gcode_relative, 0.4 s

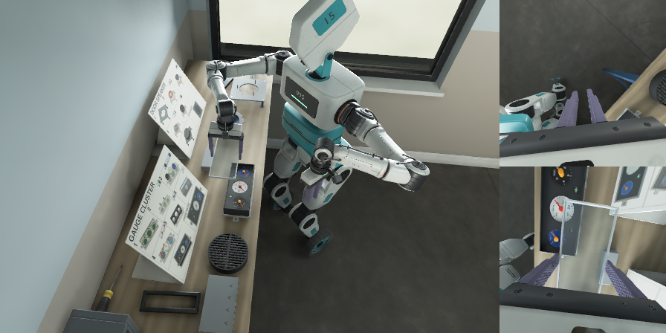R 466 -72 102, 1 0 -100, 76 -64 1, 111. L 335 330 152, 0 0 -100, 100 10 0, 23. Base. Camera 1000 841 1225, -39 -53 -75, -83 56 3

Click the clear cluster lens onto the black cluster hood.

T1 G91 G1 X12.0 Y85.9 Z-2.3 A0.0 B0.0 C0.0 S100.6
